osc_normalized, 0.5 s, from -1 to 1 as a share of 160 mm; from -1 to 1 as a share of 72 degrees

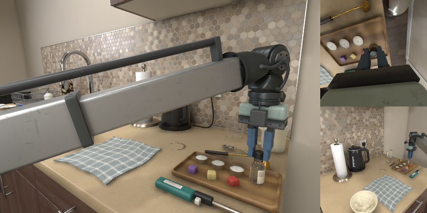R 1022 199 93, 0 0 -100, 64 -76 0, 23. Camera 724 -178 291, 14 97 -19, 99 -14 -2

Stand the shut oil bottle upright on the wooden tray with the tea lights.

[0.001, 0.000, -0.034, 0.000, 0.000, 0.000, 1.00]
